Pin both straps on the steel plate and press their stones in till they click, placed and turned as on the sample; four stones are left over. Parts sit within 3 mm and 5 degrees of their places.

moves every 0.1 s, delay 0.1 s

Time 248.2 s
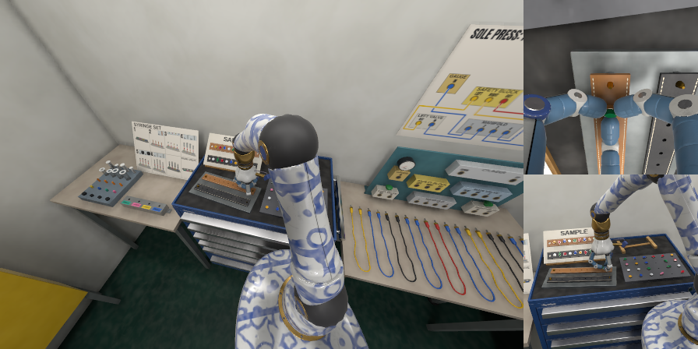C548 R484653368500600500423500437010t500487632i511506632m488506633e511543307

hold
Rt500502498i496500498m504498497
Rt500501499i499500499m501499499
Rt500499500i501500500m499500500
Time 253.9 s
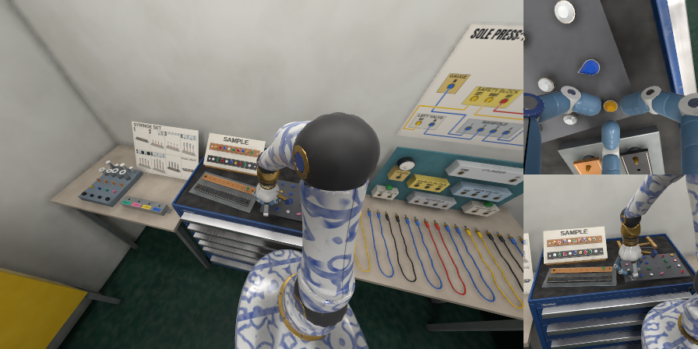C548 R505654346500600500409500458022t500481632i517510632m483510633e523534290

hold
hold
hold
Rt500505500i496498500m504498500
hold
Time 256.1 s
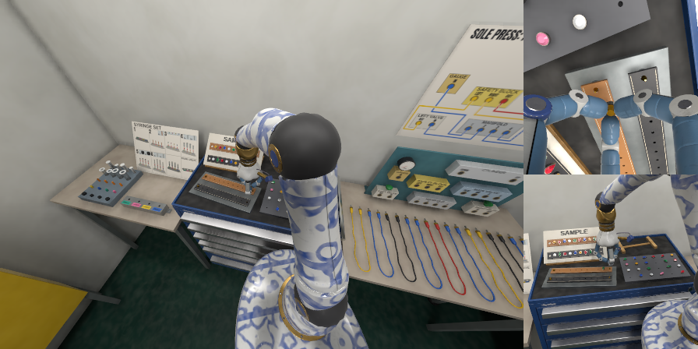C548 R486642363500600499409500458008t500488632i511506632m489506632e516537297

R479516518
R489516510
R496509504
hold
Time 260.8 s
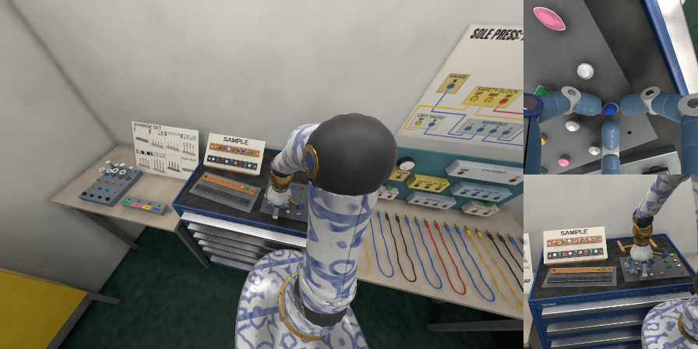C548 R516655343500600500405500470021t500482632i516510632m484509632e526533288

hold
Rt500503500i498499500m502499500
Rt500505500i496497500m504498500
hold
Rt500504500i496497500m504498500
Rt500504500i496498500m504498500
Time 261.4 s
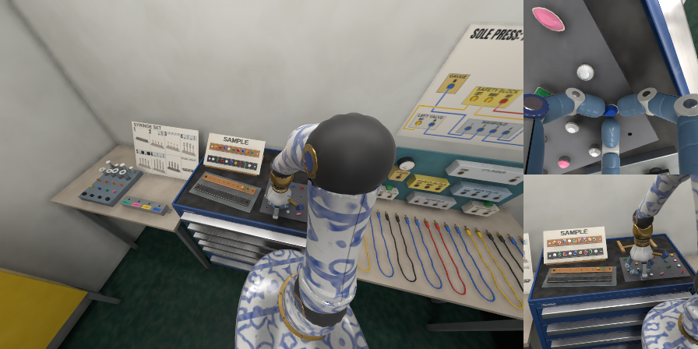C548 R516655343500600500405500470014t500486632i513508632m486508633e526533289

Ri496498500m504498500
Rt500504500i496498500m504497500
Rt500501499i498499498m502499498
Rt500503497i495497496m505497496
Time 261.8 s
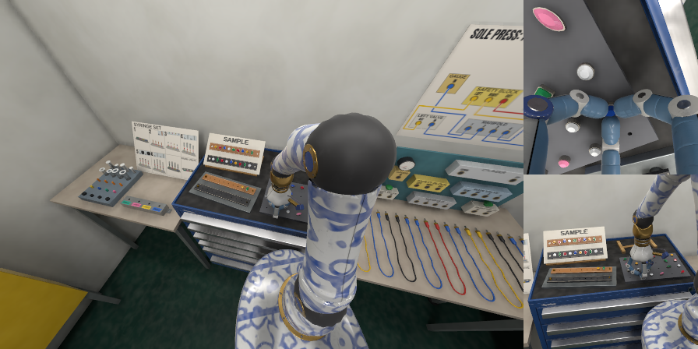C548 R516655343500600500405500470008t500488633i511506633m489506633e526533289

hold
R499499500
R498488501t500503498
R494476504
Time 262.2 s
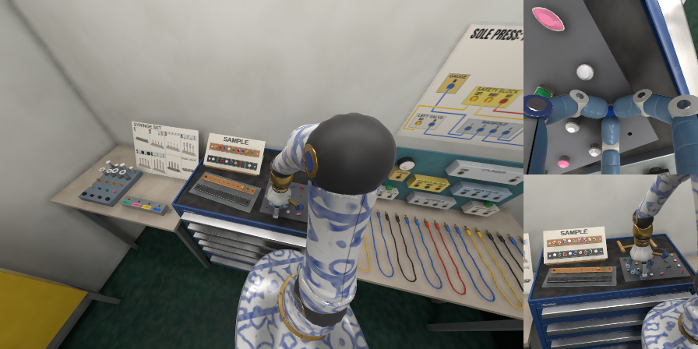C548 R516655343500600500405500470008t500488632i511506633m489506633e526533289

R482469512500502500500
R468470522500503500500
R456481530499504500500
R451493533499505500500
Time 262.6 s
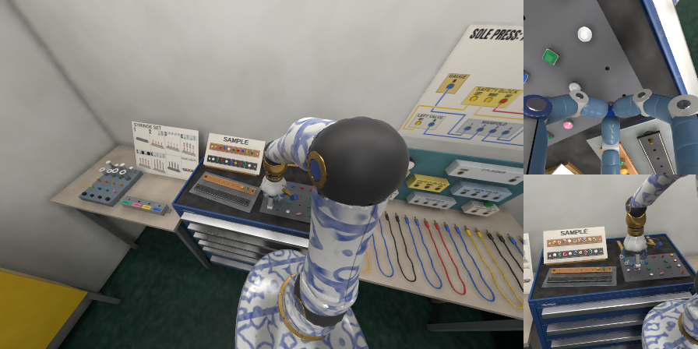C548 R508643349500600501404500472008t500488632i511506633m489506633e526532285

R448499535500505501500e470515531
R449501535501505501500
R451504532501504501500
R457509529501503501500
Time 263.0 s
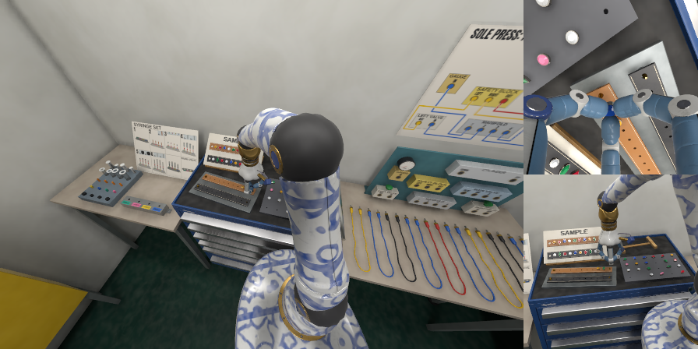C548 R487641362500600500402500479008t500488632i511506633m489506633e514538298

R469514522501502501500
R481517513
R492512505501501500500
R497505502
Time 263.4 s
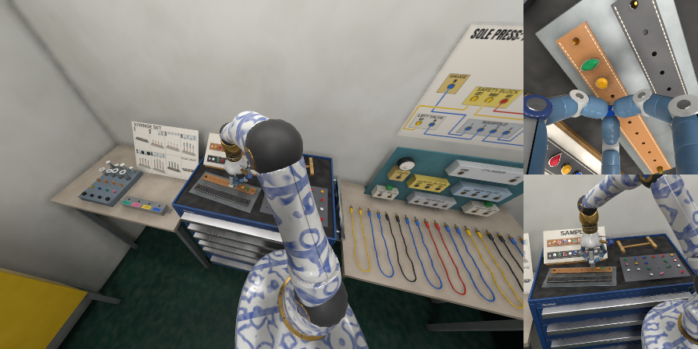C548 R473647371500600500402500483008t500488632i511506633m489506633e505546307

R500500500
R501500500500500501500
hold
hold
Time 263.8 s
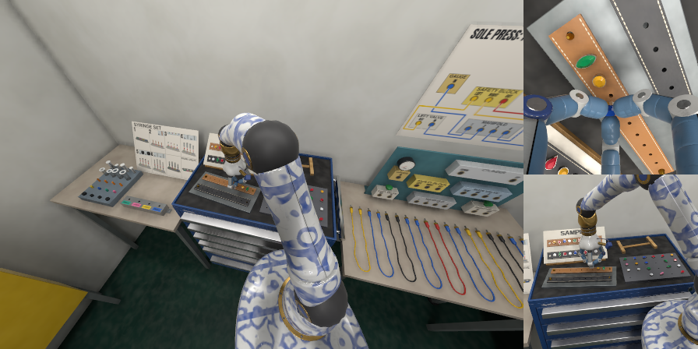C548 R472648372500600500401500483008t500488632i511506633m489506633e505546308

R499503500
R499507500
R499509500
R500509500
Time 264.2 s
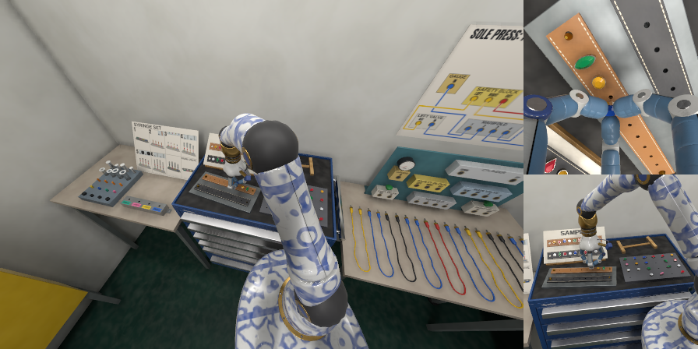C548 R472649372499600500401499483008t500488632i511506633m489506633e504547309

hold
R500502500
hold
hold
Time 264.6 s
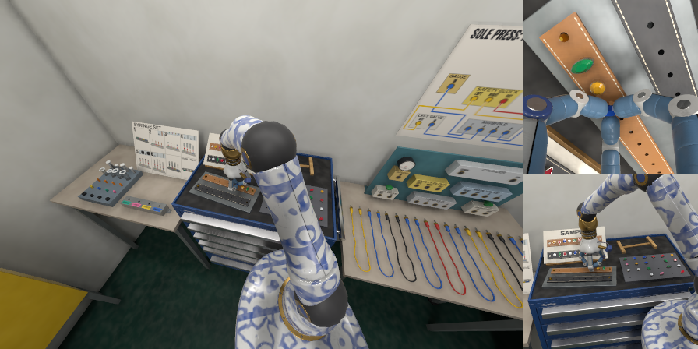C548 R472652372499600500401499483008t500488632i511506633m489506633e504548309

hold
R500503500
R500507500
R500510500
R500512499
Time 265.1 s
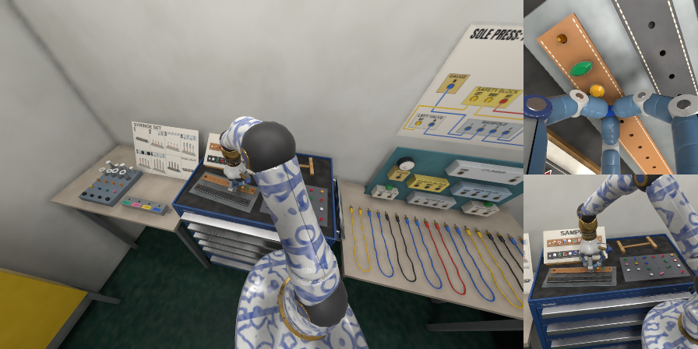C548 R472653372499600500401499483008t500488632i511505632m489506632e503548310

hold
R500510500
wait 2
R500505500t500502499i497499499m502499499
R500501500t500500501i499500500m501500500
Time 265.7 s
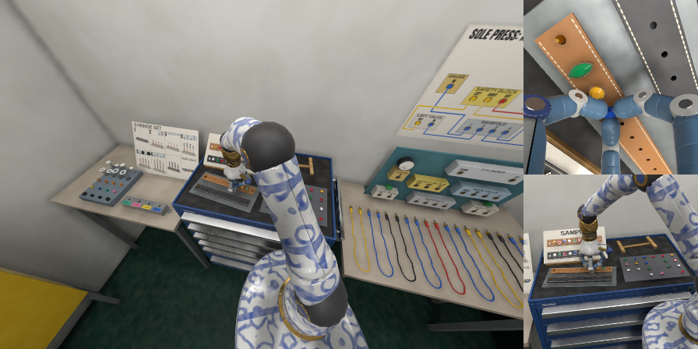C548 R472654372499600501401499483009t500488631i511506631m489506631e503548311

R500499500t500499500i501500500m499500500
Rt500498500i502501500m498501500
R500499500t500497500
R501496500500501500500t500496500i504503500m496502500
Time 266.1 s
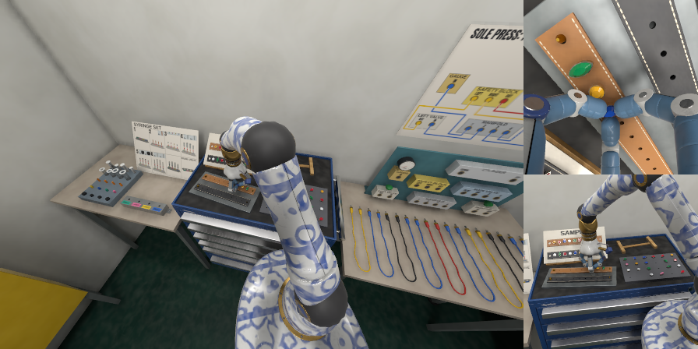C548 R472653372499600500401499483011t500486631i512506631m488507631e504548310

R505486499500502500500t500496501i504503501m496502501
R513477499500505500500t500497501m497502501
R532477499500512500500t500498501
R551483499500518500500
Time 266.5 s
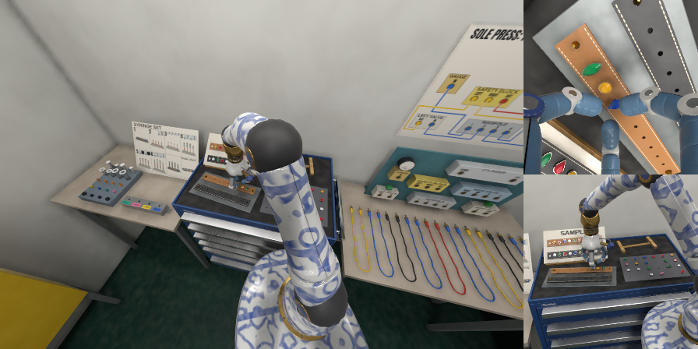C548 R476647372499600500401499489020t500482632i516509632m484509632e506546308

R561491500500522500500
R564497499499525500500
R564500499499526499500
R565500499499527499500
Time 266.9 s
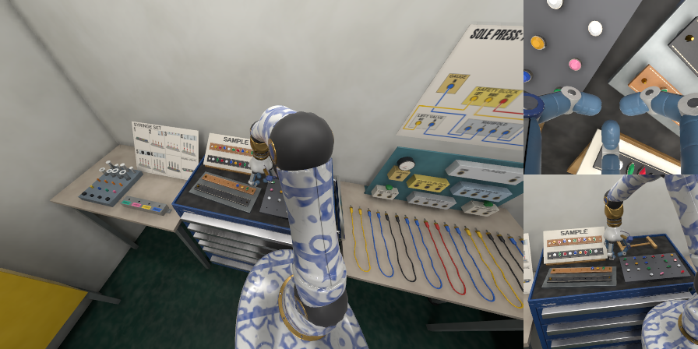C548 R505644372499600500404499527021t500481633i516509632m484509632e518539303

R565500499500526499500e513497498
R564500499500525499500
R561501499500523500500
R556505499499520500500
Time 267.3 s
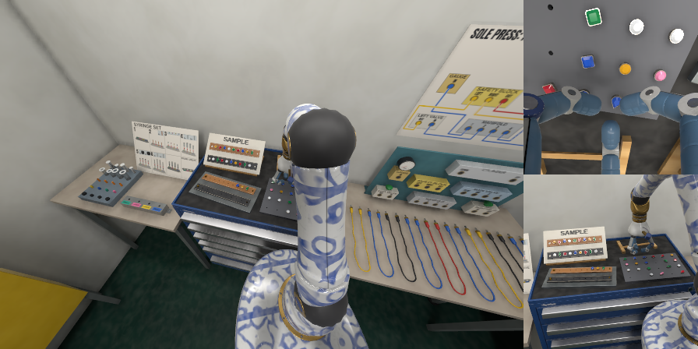C548 R529644372499600500418499557021t500481633i516509632m484509632e522538302

R543510499499514499500
R528514500500508499500
R513510500
hold
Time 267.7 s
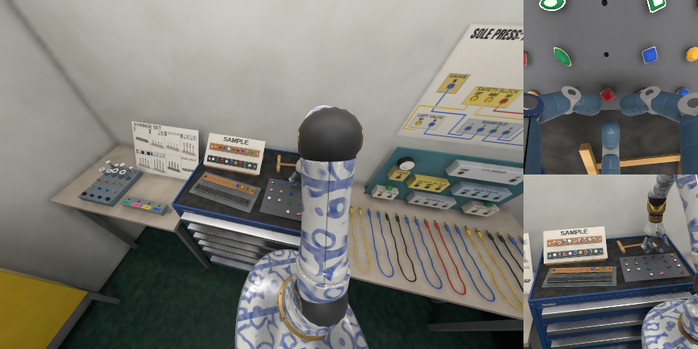C548 R545648372499600500430499571021t500481633i516509632m484509632e527540307

hold
hold
R500508500
R500515500500501499500
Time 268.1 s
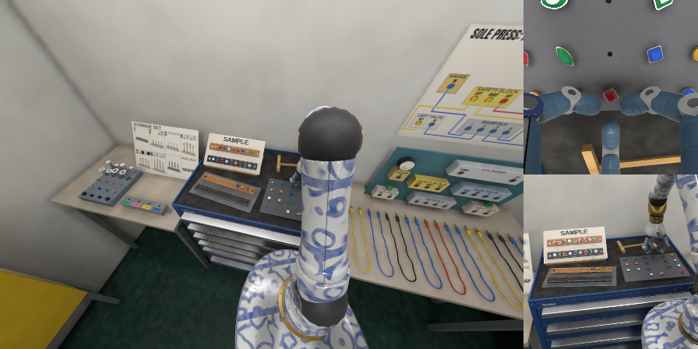C548 R545649372499600500430500571021t500481633i516509632m484509632e527540307

R500516500
R499513500
R500507500
hold
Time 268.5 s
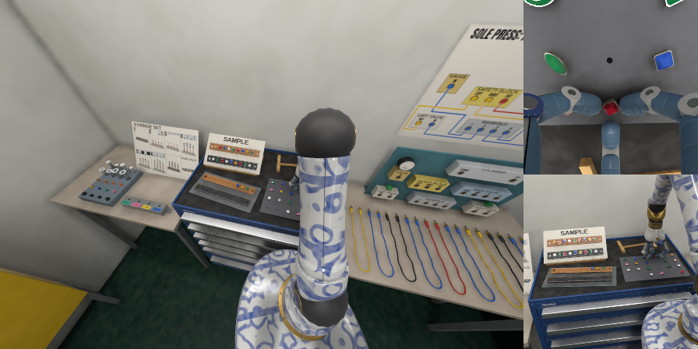C548 R545655372500600500430500572021t500481633i516509632m484509632e527542310

hold
hold
R500500500t500506500i496498501m504498501
hold
Ri496498500m504498500
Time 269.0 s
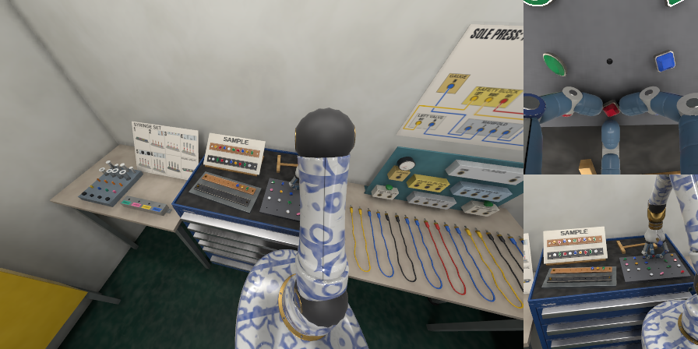C548 R545655372500600500430500572017t500484633i515508633m485508633e527542310

Rt500504500i495497500m505497500
Rt500504500i495497500m505497500
Rt500499500m500500499
Rt500502498i497499497m503498497
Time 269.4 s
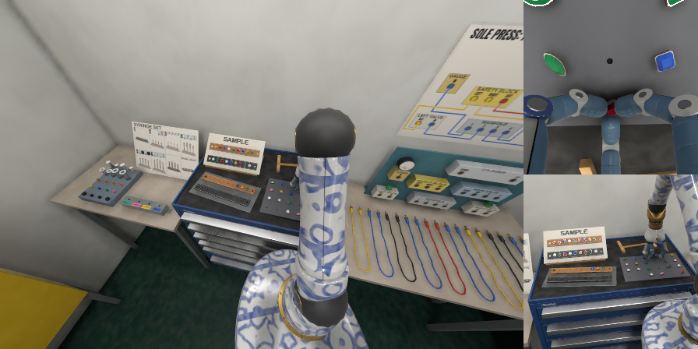C548 R545655372500600500430500572010t500487634i511506634m488507634e527542310

Rt500504496i495497495m505497495
R499494500t500503498i497499497m505498497
R497482500500501500500
R486472500500504500500m504497497
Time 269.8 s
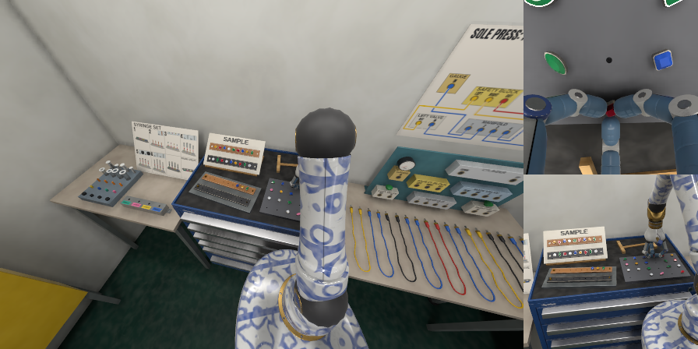C548 R545653372500600500430500572010t500487633i511506633m488507633e526542310

R469468501500508500500
R453474502500511500500t500503498m505497497
R443487503500512500500i496498497
R439497503500513501500t500504497
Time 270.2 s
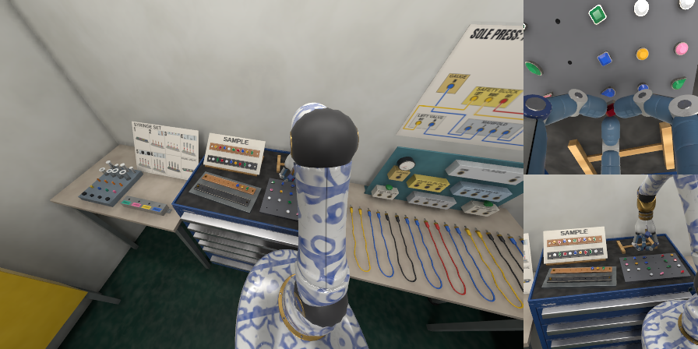C548 R530642372501600501440500580010t500487633i511506633m488507633e523538303

R437500503499514501500e475505500
R438500502499515501500m505496496e473506501
R438500502500515500500
R439500502500514501500
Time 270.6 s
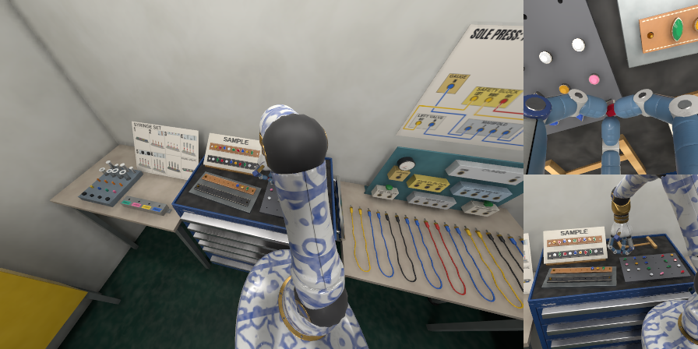C548 R500642373501600500460501592010t500487633i511506633m488507633e510541302

R439500503500513501500
R440502503501513501500
R444505502501511501500
R455510501500508501500
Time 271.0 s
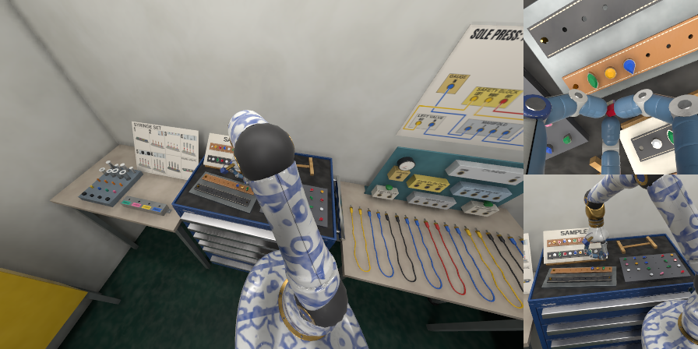C548 R475643373500600500478500598010t500487633i511506633m488507633e499546304

R471516501500505500500
R485515501
R494507501501501501500
hold
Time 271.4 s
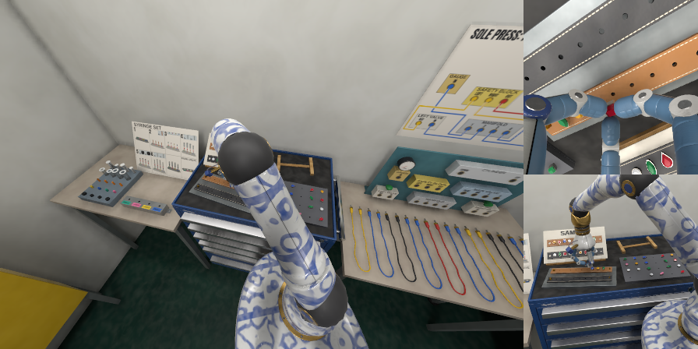C548 R467648374501600500483501599010t500487633i511506633m488507633e494550305

hold
hold
hold
R501504500
R500508500
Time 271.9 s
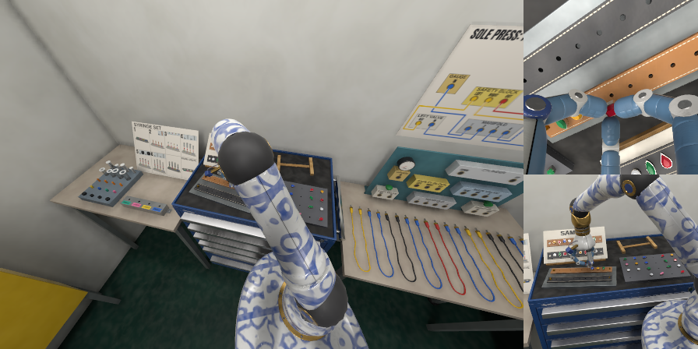C548 R467648374500600500483500599010t500487633i511506633m488507633e494550305

R500510500
R500509500
hold
hold
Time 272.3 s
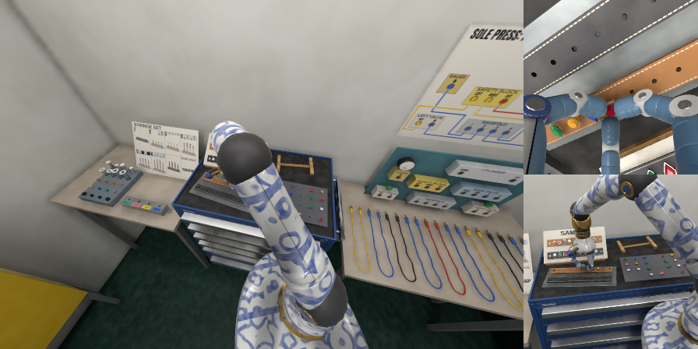C548 R467652374500600500483500599010t500487633i511506633m488507633e493551306

R500500500
hold
R500501500
R500504500
R500508500
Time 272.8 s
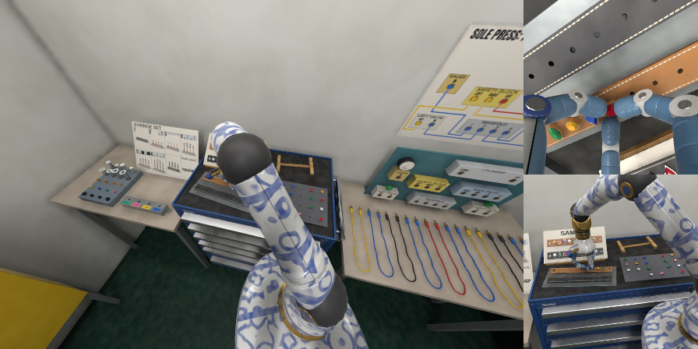C548 R466652374500600500483500599010t500487633i511506633m488507633e493552307

R500509500
R500511500
R500511500
hold
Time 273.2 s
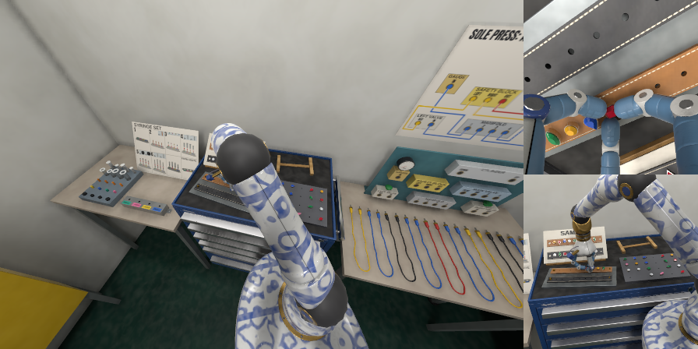C548 R466654374500600501483499599011t500487631i511506631m488507631e492552308

hold
R500504500t500502500i498499500m503498500
R500500500t500500501i499500500m501500500
R500499500t500499500i501500500m499500500
R500499500t500498500i502501500m498501500
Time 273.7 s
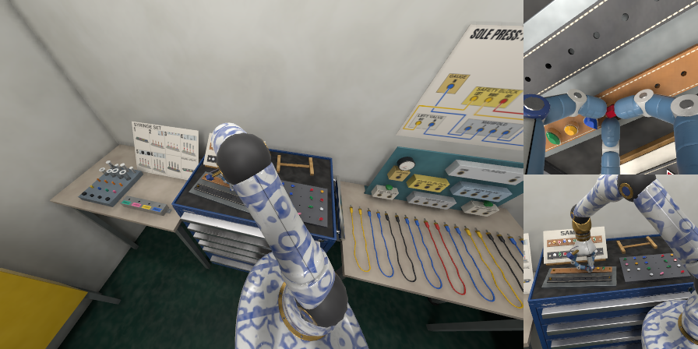C548 R466653374500600500483500599011t500487632i511507631m488507632e493552307

R500498500t500497500i503501500m497501500
R501496500500499500500t500496500i504502500m497502500
R506486497500495500500i503502501m498501501e504493493
R514475494500490500500t500498501m499501501
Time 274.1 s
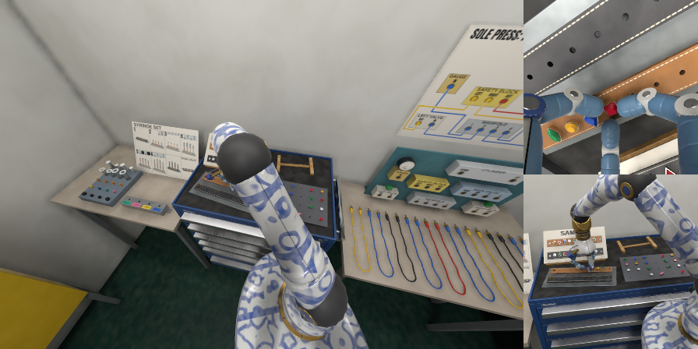C548 R468651373500600500480500598019t500482632i515508631m485509632e494551306

R530469487500483500500t500499501i502501501m499501501
R546468480499477500500t500499501
R552468477499474500500
R551469477499476499500
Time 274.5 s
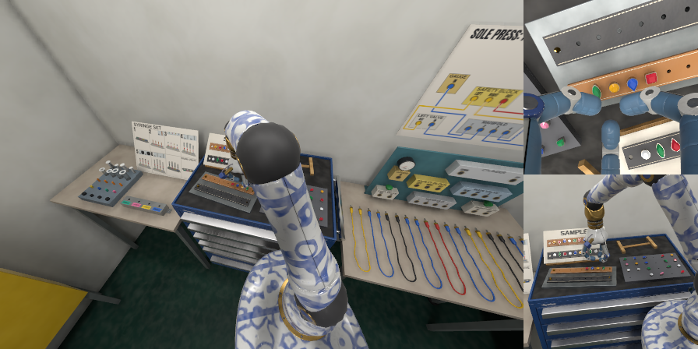C548 R481639368499600500456499590021t500481633i516509632m484509632e503542300

R542475481499482499500
R530482487499490499500
R516491493499496499500
hold
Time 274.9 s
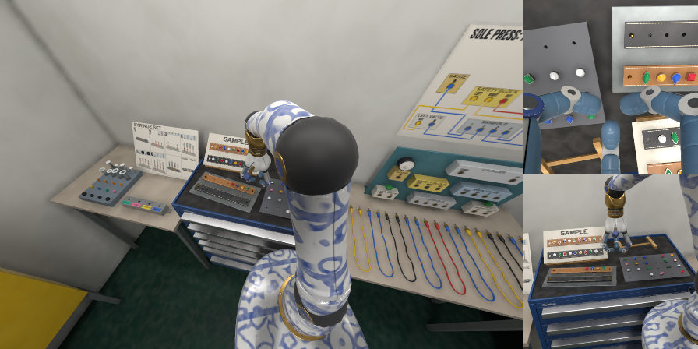C548 R497630361499600500437499578022t500481633i517509632m484509632e517534290

hold
hold
R505495505500502500500
R511494512500505500500
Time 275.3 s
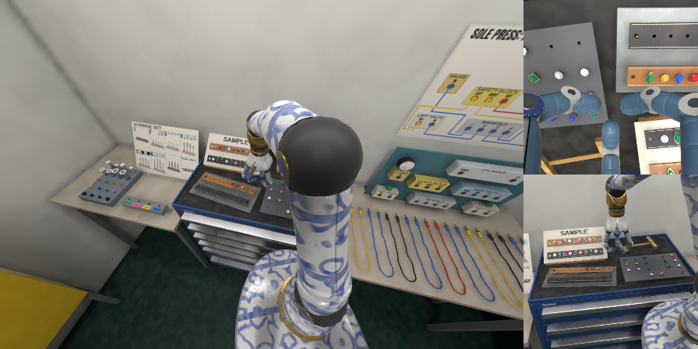C548 R498629361500600500437500577022t500481633i517509632m484509633e518534289

R519510523500514500500
R525529531500523500500
R528538533500526500500
R525537529501523500500
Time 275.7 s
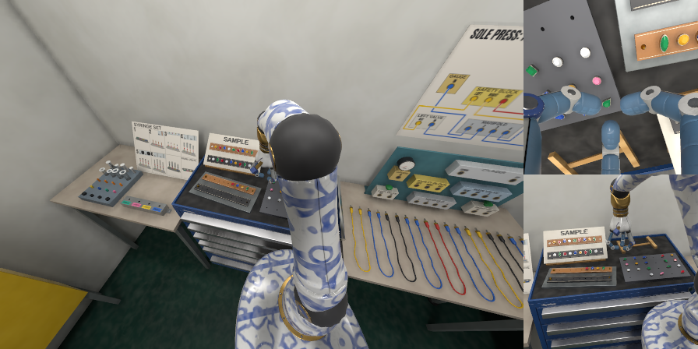C548 R506636371500600499457501590022t500481633i517509632m484509633e515537297

R519531521501516499500
R512524514501509499500
R506514506501504500500
R502505502
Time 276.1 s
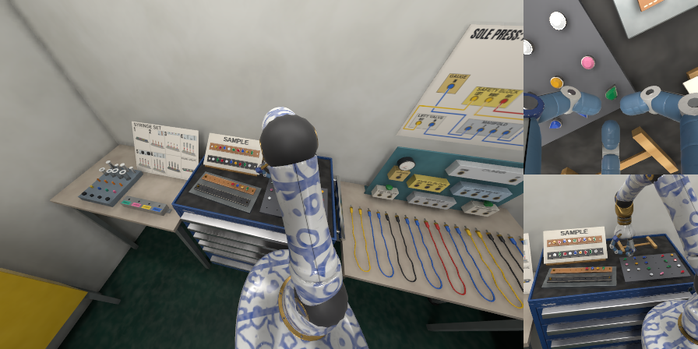C548 R513648379500600499476501597022t500481633i517509632m484509633e512544309

hold
hold
R500503500500480500500e501500501
R500507500500460500500
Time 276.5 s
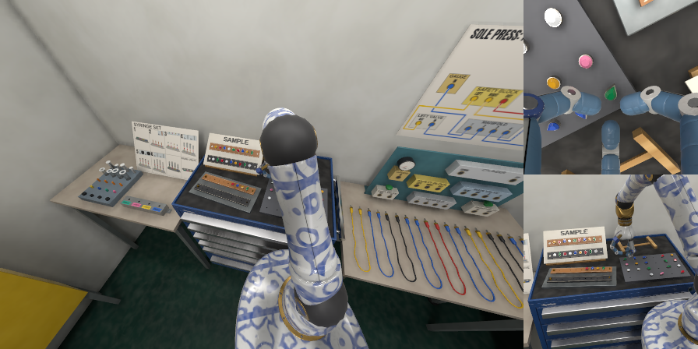C548 R513649380500600500474500597022t500481633i517509632m484509633e512545310

R500509500500452500500
R500509500500454500500
R500510499500470500500
R500512500501488500500
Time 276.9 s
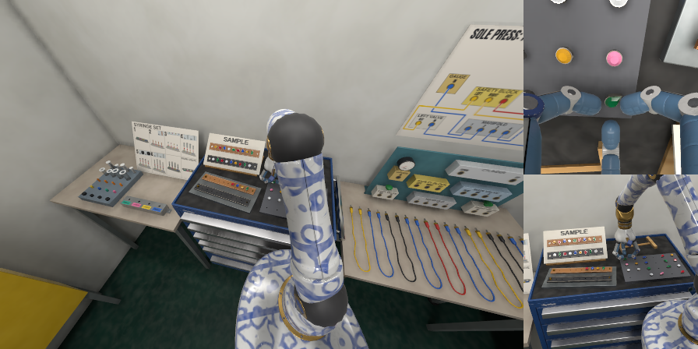C548 R513653380500600500420500561022t500481633i517509632m484509633e515545312

R500508500
R500502500500500500500
hold
R500500500
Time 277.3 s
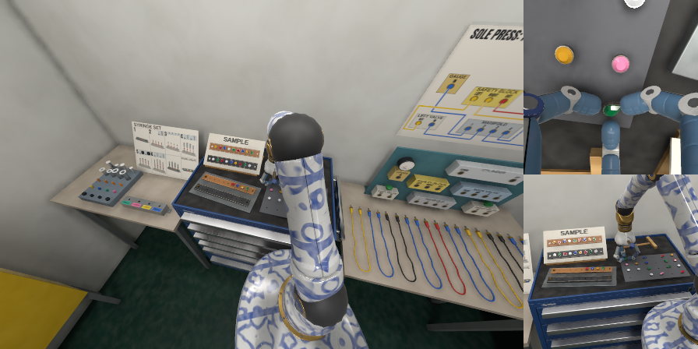C548 R513655380500600500418500557022t500481633i517509632m484509633e515546313

Rt500503500i498499500m502499500
Rt500505500i496498500m504497500
Rt500505500i496498500
Rt500505500i500501500m504497500
Rt500504500i501501500m504498500
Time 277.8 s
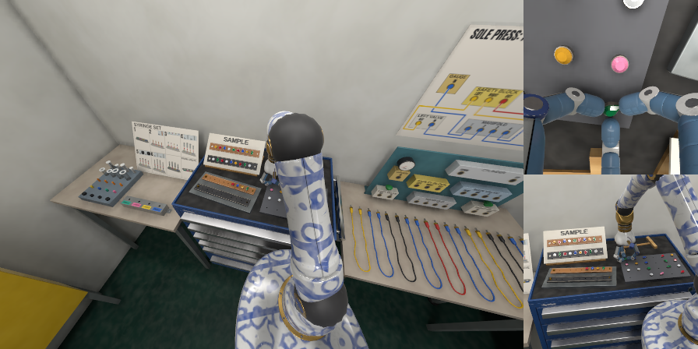C548 R513655379500600500418500557015t500485633i515508633m487507633e516546313

Rt500504500m505498500
Rt500499500m505498500
Rt500501498i496498498m502498498
Rt500503497i494496496m504497496
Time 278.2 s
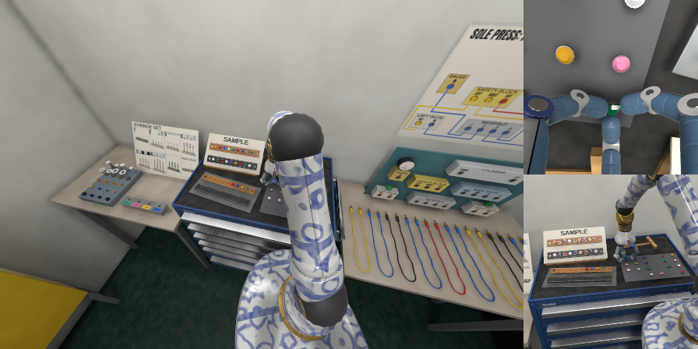C548 R513655380500600500418500557012t500488633i516509633m490506633e515546313

Rm503498496
R500498500t500503499i496498498m502499498
R498488500500501500500
R493476500500504500500
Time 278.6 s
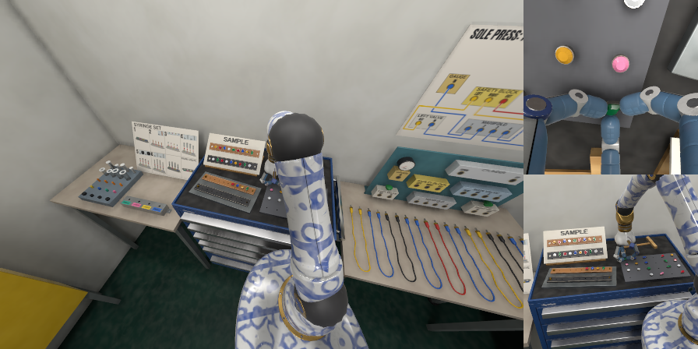C548 R513655379500600500418500557012t500488633i516509633m490506632e516546313

R477469498500512500500t500502498i496497498
R460470498500519500500
R447481498500524500500t500503498m503498498
R441493497500526500500i495497497m504498497e471508495
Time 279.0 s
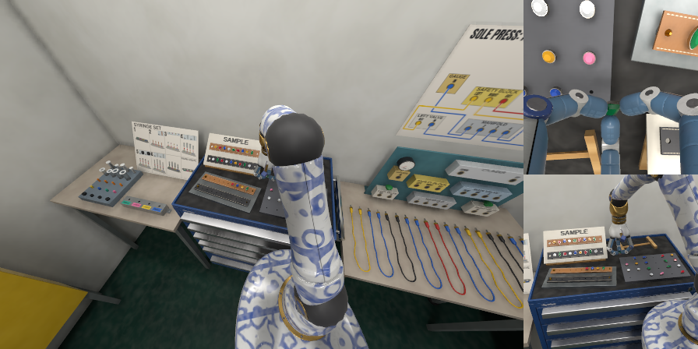C548 R504644379500600500428500570012t500488633i516509633m490506633e513543307

R438499497500527501500t500504498e468511498
R438501497500527501500
R443504497500525500500i495496497
R449508497500521500500
